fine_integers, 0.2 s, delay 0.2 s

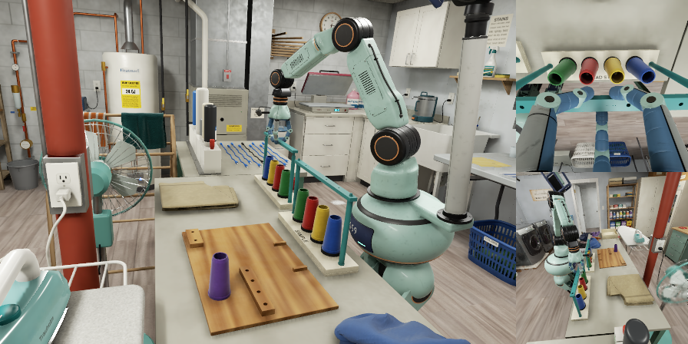R 226 -427 236, 0 -2 -100, -49 -87 1, 28, tips 0 -21 146, 18 10 145, -21 12 146. Base. Camera 683 919 525, -26 -92 -29, -97 25 5
22648,-42662,23649,30230,-7950,45,2772,0,-2120,14555,1804,966,14550,-2078,1185,14648,0,0,0

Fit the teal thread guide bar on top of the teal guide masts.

22649,-42656,22831,30222,-7950,48,1311,0,-1870,14495,1508,1032,14457,-1680,884,14449,-1,-2,0
